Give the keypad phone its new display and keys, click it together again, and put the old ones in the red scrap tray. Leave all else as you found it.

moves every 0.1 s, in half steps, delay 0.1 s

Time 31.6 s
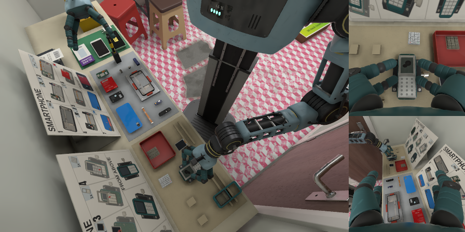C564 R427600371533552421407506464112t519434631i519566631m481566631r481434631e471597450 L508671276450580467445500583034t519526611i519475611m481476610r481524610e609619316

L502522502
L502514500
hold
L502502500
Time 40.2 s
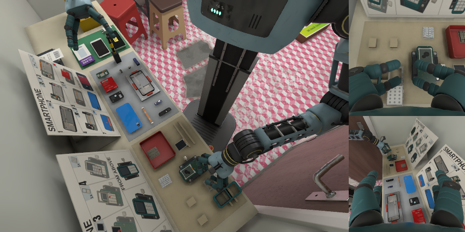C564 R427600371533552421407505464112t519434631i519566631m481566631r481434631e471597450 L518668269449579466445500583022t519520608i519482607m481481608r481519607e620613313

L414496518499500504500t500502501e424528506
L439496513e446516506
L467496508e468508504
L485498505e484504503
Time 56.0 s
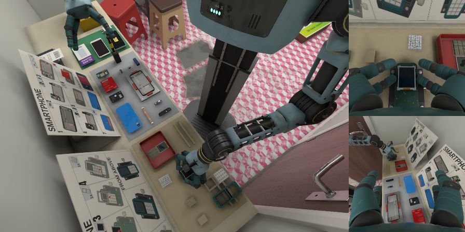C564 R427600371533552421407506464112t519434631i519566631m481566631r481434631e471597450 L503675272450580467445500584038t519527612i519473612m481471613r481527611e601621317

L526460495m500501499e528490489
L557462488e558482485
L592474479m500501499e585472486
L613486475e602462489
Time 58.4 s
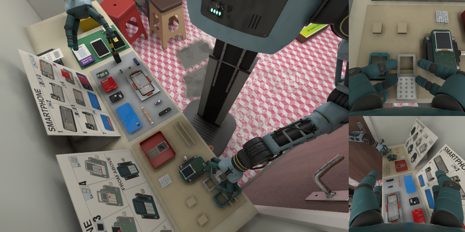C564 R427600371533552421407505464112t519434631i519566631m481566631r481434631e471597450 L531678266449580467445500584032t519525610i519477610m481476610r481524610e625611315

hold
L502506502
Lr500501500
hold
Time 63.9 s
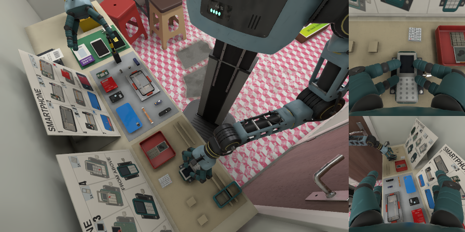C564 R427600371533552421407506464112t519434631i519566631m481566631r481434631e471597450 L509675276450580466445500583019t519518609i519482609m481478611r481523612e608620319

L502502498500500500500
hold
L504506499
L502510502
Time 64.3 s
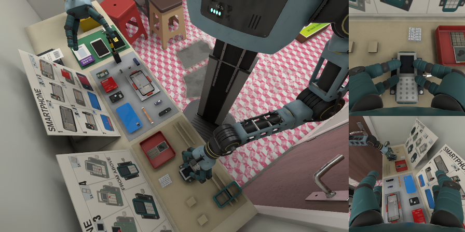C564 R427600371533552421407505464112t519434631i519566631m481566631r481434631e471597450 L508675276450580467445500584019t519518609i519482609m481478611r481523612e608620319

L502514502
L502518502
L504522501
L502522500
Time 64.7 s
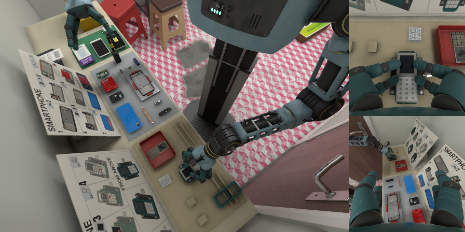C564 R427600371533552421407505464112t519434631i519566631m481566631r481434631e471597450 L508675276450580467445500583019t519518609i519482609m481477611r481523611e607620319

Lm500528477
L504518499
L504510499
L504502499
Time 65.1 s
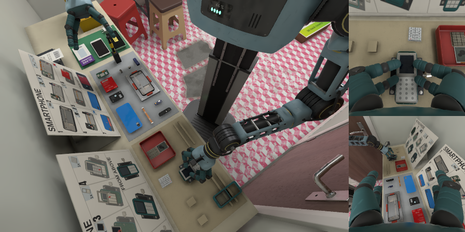C564 R427600371533552421407505464112t519434631i519566631m481566631r481434631e471597450 L508675276450580466444500583019t519518609i519482609m481477611r481522611e607620319

L504498499
L504496499
L502494500498502502500
hold
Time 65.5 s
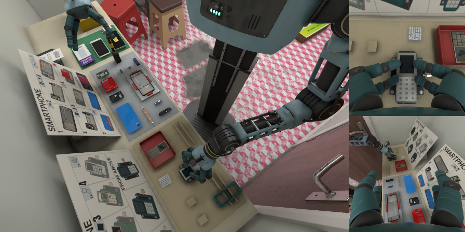C564 R427600371533552421407506464112t519434631i519566631m481566631r481434631e471597450 L508675276451580467445500583019t519518609i519482609m481477611r481523611e607620319

L502494502
hold
hold
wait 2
L502498502t500510503i500490503m500522483r500478483
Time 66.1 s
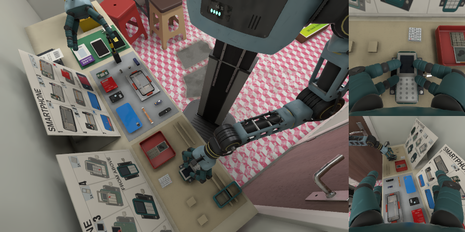C564 R427600371533552421407506464112t519434631i519566631m481566631r481434631e471597450 L509675276450580467445500583019t519518609i519482609m481478611r481523612e608620320

Lt500517509i500483509m500518494r500482494
L502500502m500516496r500484496
Li500490505m500514498r500485497
L502502500t500503501m500512498r500488497e501498492
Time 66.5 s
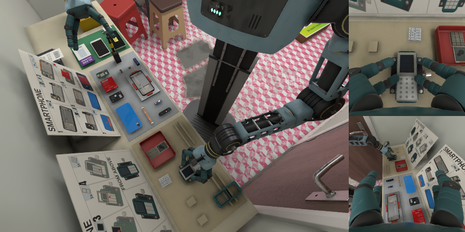C564 R427600371533552421407505464112t519434631i519566631m481566631r481434631e471597450 L509674276449579466445500583049t519533617i519468617m481478614r481522614e608620320

L502502500m500510498r500490497
L502502500m500508498r500492498
L502500500m500505499r500495499
L504498501m500503500r500497499
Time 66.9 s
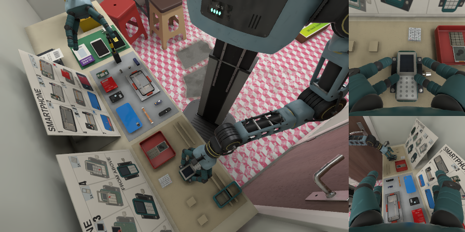C564 R427600371533552421407505464112t519434631i519566631m481566631r481434631e471597450 L509674276450580467445500583053t519535618i519465617m481478616r481522616e608620319

L504494501m500501500r500499500
L507490503m500498500r500502500
L507486503m500495500r500504500
L505488503m500492501r500508501
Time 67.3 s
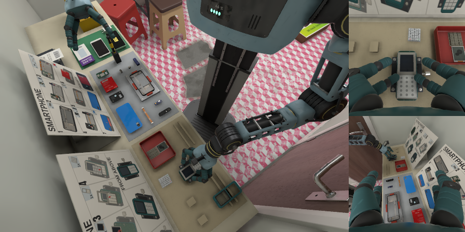C564 R427600371533552421407506464112t519434631i519566631m481566631r481434631e471597450 L509673276450580467445500584053t519535618i519465617m481477616r481523616e609620319

Lm500490501r500510501
L502498500m500492501r500509501
Lm500494501r500506501
hold
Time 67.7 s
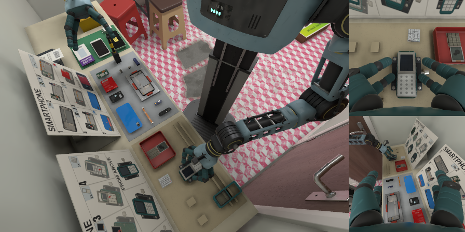C564 R427600371533552421407505464112t519434631i519566631m481566631r481434631e471597450 L509672277450580467445500584053t519535618i519465617m481467617r481533617e609620319

hold
L498488498t500489492i500511492m500510492r500490492
L489476494t500494499i500509498m500509498r500491498
L458476481500502500500t500496496i500505496m500505496r500495496
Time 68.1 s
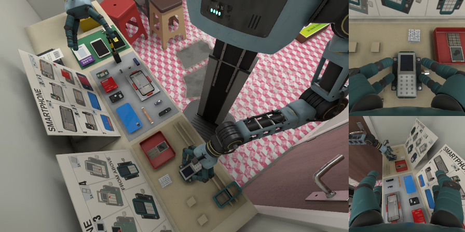C564 R427600371533552421407505464112t519434631i519566631m481566631r481434631e471597450 L509671276450580467445500584043t519529614i519470614m481470615r481530615e609620319

L425482469500504502500t500498497i500502497m500502497r500498497
L395492458500506502500t500498497
L381498453498508502500t500498497i500501497m500501497r500499497e385494458
L384510454498508502500t500498498i500502498m500502498r500498498e385486460
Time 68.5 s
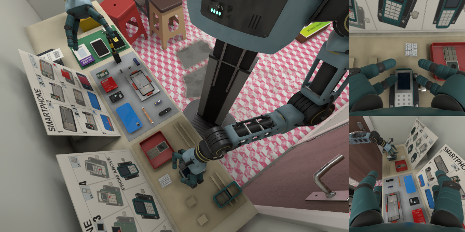C564 R427600371533552421407505464112t519434631i519566631m481566631r481434631e471597450 L497669271449580468447500585036t519526611i519474611m481474611r481526611e599621315

L399522460t500499499i500502499e397480468
L434530473t500492496i500512494m500512494r500488494
L467530488498502502500t500499499i500501499m500501499r500499499
L491524498
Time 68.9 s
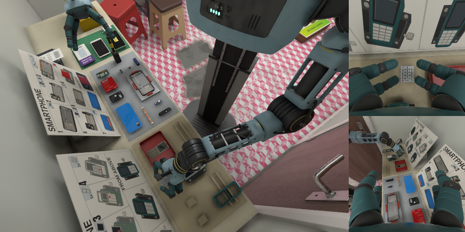C564 R426600371533552421407506464112t519434631i519566631m481566631r481434631e471597450 L481673264447579469450500586025t519521608i519480608m481480608r481520608e581618309

hold
hold
L502502500
hold
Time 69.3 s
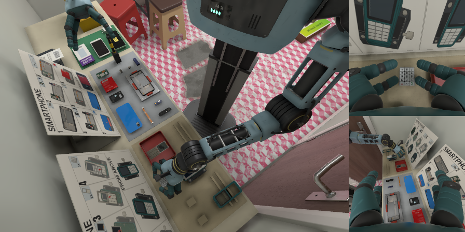C564 R427600371533552421407505464112t519434631i519566631m481566631r481434631e471597450 L480675264447579469450500587031t519524609i519477609m481476609r481523609e579618309

hold
hold
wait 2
L502508502
L502516502
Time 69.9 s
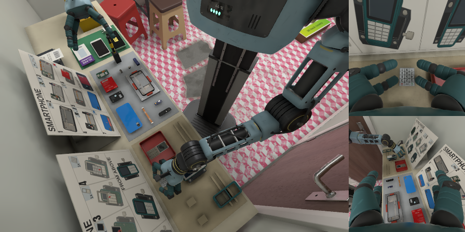C564 R427600371533552421407506464112t519434631i519566631m481566631r481434631e471597450 L480675264447579469450500587031t519524609i519476609m481476609r481524609e579618309

L502526502
L502530502
L502526502
L502520502
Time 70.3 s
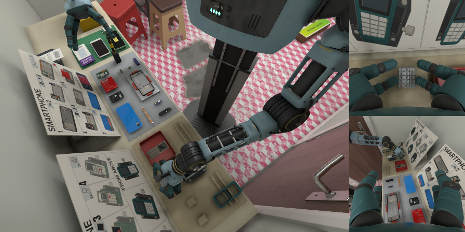C564 R427600371533552421407506464112t519434631i519566631m481566631r481434631e471597450 L480680264447579469450500587031t519524609i519476609m481476609r481524609e578618310

hold
hold
L502500500502500502500
hold
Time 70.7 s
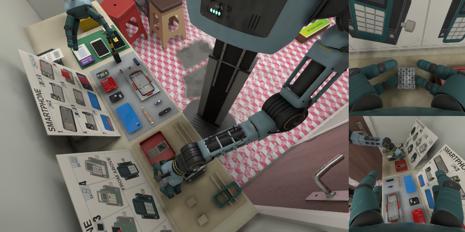C564 R427600371533552421407506464112t519434631i519566631m481566631r481434631e471597450 L480682264447579469450500587031t519524609i519476609m481476609r481524609e577618310

hold
L502498500500500500500
Lt500495500i500505500m500505500r500495500
hold
L502500502m500505500r500495500
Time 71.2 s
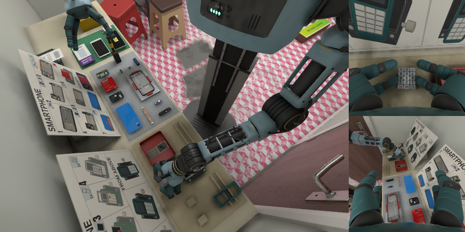C564 R427600371533552421407506464112t519434631i519566631m481566631r481434631e471597450 L480682264446579470450499587030t519523609i519477609m481477609r481523609e577618310

Lt500499500i500501500m500501500r500499500
Lt500499499i500503499m500503498r500497498
Lt500498499i500503499m500504498r500496498
Li500504498m500505497r500495497
Lr500495498
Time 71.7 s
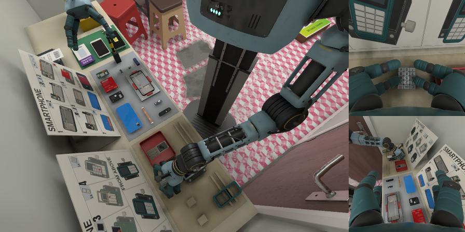C564 R427600371533552421407506464112t519434631i519566631m481566631r481434631e471597450 L480682264446579470450500587020t519518608i519482608m481480609r481520609e577618310

hold
hold
L502492500
L502480500
L504456501
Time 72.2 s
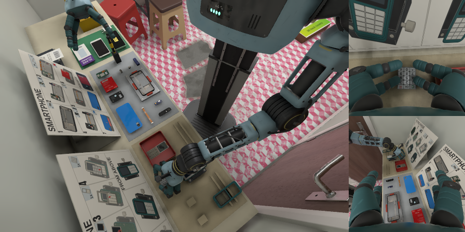C564 R427600371533552421407506464112t519434631i519566631m481566631r481434631e471597450 L480681264446579470450499587016t519517608i519485607m481480609r481520609e577618310

L511428504500504500500m500505498
L513424506500512500500
L514444508500526500500e535490467
L512470508500538500500
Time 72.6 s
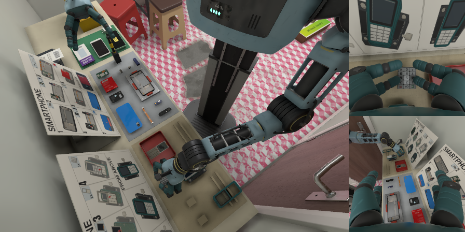C564 R427600371533552421407506464112t519434631i519566631m481566631r481434631e471597450 L481671265445579471453500588016t519517608i519485607m481480609r481520609e581618309

L512486510500544502500
L512494512500546502500
L514494512500548502500
L517496513500548500500
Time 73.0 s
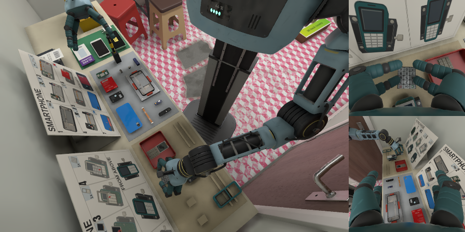C564 R427600371533552421407506464112t519434631i519566631m481566631r481434631e471597450 L482668267440579485476500597016t519517608i519485607m481480609r481520609e586616303

L519496513500548500500
L519498515500548502500
L521498512500548502500
L521500512502548502500
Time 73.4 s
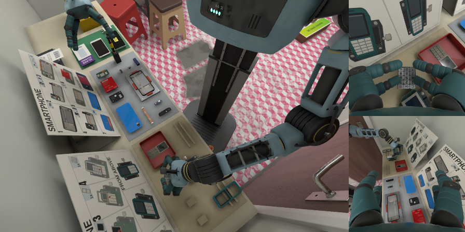C564 R427600371533552421407506464112t519434631i519566631m481566631r481434631e471597450 L485668270438578502503500600016t519517608i519485607m481480609r481520609e589613298

L521498512502548500500
L521500514502548500500
L521498514500548500500
L523498514500548500500
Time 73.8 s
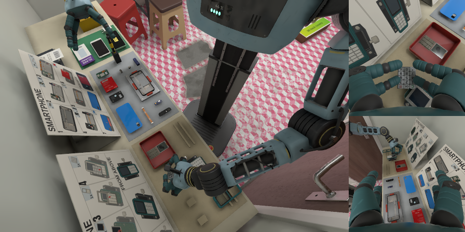C564 R427600371533552421407506464112t519434631i519566631m481566631r481434631e471597450 L488668273441578519530500595016t519517608i519485607m481480609r481520609e589610294

L523498514500546500500
L523498514500546500500
L523498512500546500500
L523498512500548500500
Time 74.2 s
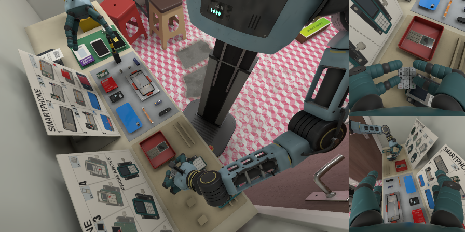C564 R427600371533552421407505464112t519434631i519566631m481566631r481434631e471597450 L492668275448579533554500584016t519517608i519485607m481480609r481520609e587608292

L523498512502548500500
L525500514502548500500
L525498512500546500500
L525498514500546500500
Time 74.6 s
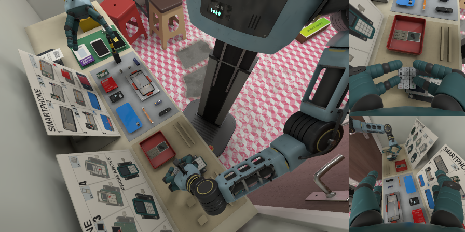C564 R427600371533552421407506464112t519434631i519566631m481566631r481434631e471597450 L496668278459578547575500566016t519517608i519485607m481480609r481520609e583606290

L526498511500546500500
L526500511500546500500
L526500509500546500500
L524498510500548500500
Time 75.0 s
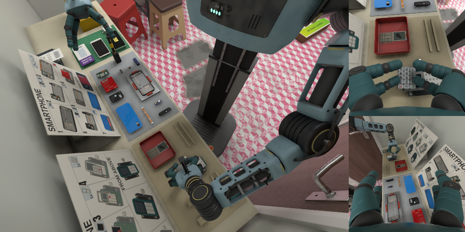C564 R427600371533552421407505464112t519434631i519566631m481566631r481434631e471597450 L500668280472578556590500544016t519517608i519485607m481480609r481520609e578603288

L524498510500548498500
L526498509500548498500
L526498509500546498500
L526498509500546500500
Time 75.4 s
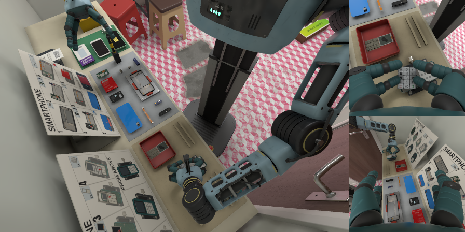C564 R427600371533552421407506464112t519434631i519566631m481566631r481434631e471597450 L504668281489578561598500518016t519517608i519485607m481480609r481520609e571600288

L526498507500546500500
L526498507500548500500
L526498507500548500500
L526498507500548500500
